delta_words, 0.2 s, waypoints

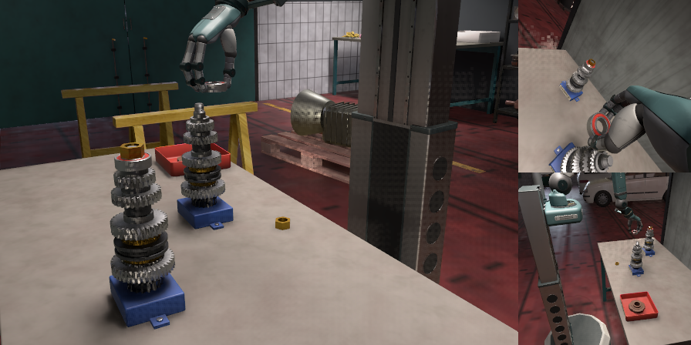R -85 128 916, 0 100 -1, -74 -1 -67, 42, tips 15 18 124, 22 75 125, 4 75 126. Base. Camera 1201, 0 31 95, 100 2 0

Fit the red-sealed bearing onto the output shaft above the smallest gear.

R left 17 up 5 away 28 cw 4 close 15t501519497i499488498m500492499 B500500500
